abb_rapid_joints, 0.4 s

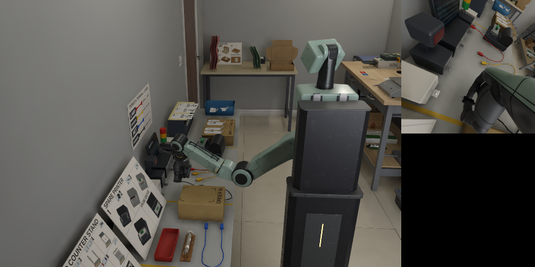R joints -76 42 75 -18 -112 81, 273 632 82, -32 14 -94, 92 -18 -34, 1, tips 22 40 128, 25 67 131, 8 54 75, -14 52 67. Torso joints 576. Base. Camera -1290 318 1059, 91 11 -40, 10 -99 -3
MoveAbsJ [-76.2,42.0,75.4,-18.3,-111.9,81.4], vmax, fine, tool0;
g_MoveTo 1.1;
Set_thumb [22.2,40.4,128.4];
Set_index [24.5,67.0,131.2];
Set_middle [8.3,54.1,75.5];
Set_ring [-13.6,52.2,67.2];
Set_torso [576.5];
Set_base [0.0,0.0,0.0];

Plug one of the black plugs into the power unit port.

MoveAbsJ [-76.7,44.8,66.7,-17.6,-106.3,82.6], vmax, fine, tool0;
g_MoveTo 0.2;
Set_thumb [25.2,60.5,117.4];
Set_index [29.5,46.1,116.2];
Set_middle [8.4,53.3,76.1];
Set_ring [-13.5,52.2,67.2];
